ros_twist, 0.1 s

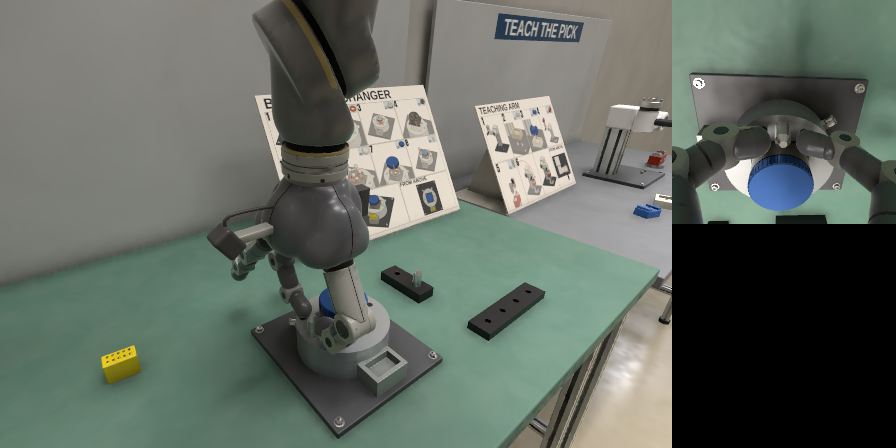R 486 22 60, 5 0 -100, 100 0 5, 20, tips 0 -23 158, 30 123 158, 0 20 160, -30 124 157. Base. Camera 213 205 337, 71 -56 -43, -62 -79 1

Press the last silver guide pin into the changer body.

twist: {linear: {x: 0.001, y: 0.001, z: 0.050}, angular: {x: 0.00, y: 0.00, z: 0.00}}
gripper: {position: 0.020}
thumb: {thumb_x: 0.000, thumb_y: 0.000, thumb_z: 0.000}
index: {index_x: 0.000, index_y: 0.000, index_z: 0.000}
middle: {middle_x: 0.000, middle_y: 0.000, middle_z: 0.000}
ring: {ring_x: 0.000, ring_y: 0.000, ring_z: 0.000}
cmd_vel: {linear: {x: 0.000, y: 0.000}, angular: {z: 0.00}}
